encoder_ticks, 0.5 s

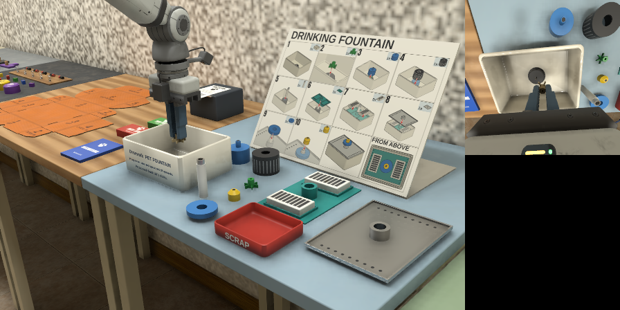R joints -22 41 83 1 57 11, 632 235 95, -1 0 -100, 19 -98 -1, 12. Torso joints 497. Camera 150 -690 444, 52 77 -37, 82 -57 -6
1796,2516,2989,2054,2692,2171,12,497

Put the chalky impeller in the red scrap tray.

1911,2430,3091,2052,2678,2057,0,497
